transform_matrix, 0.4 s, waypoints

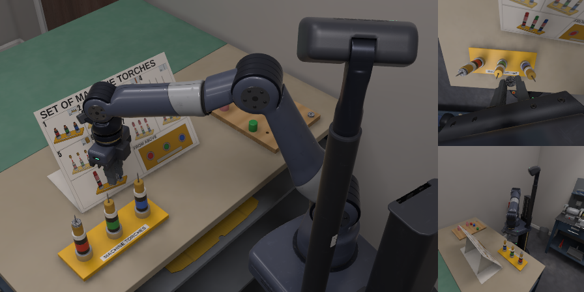R 404 396 200, 1 0 -100, 57 -82 0, 21. Base. Camera -514 693 1147, 62 -40 -67, -54 -84 0
matrix: 0.821 0.570 0.007 0.404 0.570 -0.821 0.003 0.396 0.007 0.002 -1.000 0.200; gripper: 0.021
base: 0.000 0.000 0.000

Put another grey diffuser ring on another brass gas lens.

matrix: 0.820 0.572 0.006 0.388 0.572 -0.820 0.005 0.428 0.008 -0.001 -1.000 0.193; gripper: 0.000
